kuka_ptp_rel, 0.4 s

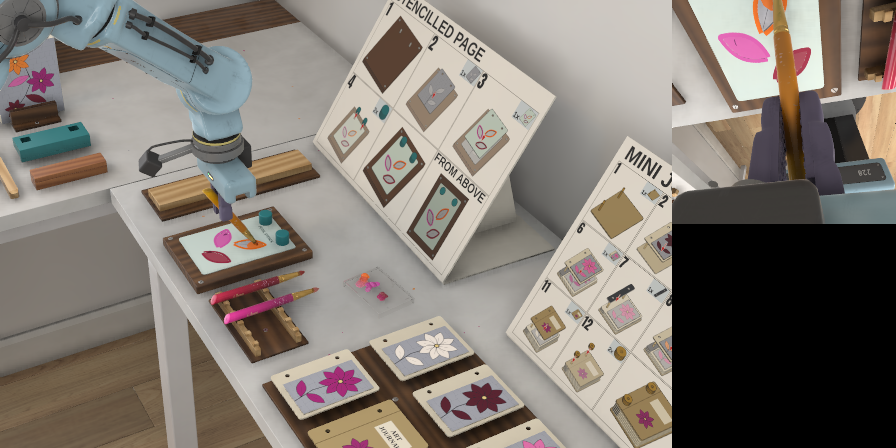R joints 1 33 12 100 -23 56 1, 574 61 98, 1 0 -100, -3 -100 0, 10. Torso joints 446. Camera 87 -1064 935, 42 70 -58, 86 -50 2

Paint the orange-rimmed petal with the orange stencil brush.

PTP_REL {A1 -1.16, A2 -1.96, A3 0.16, A4 3.84, A5 0.78, A6 -2.26, A7 2.30}
GRIP(0.0)
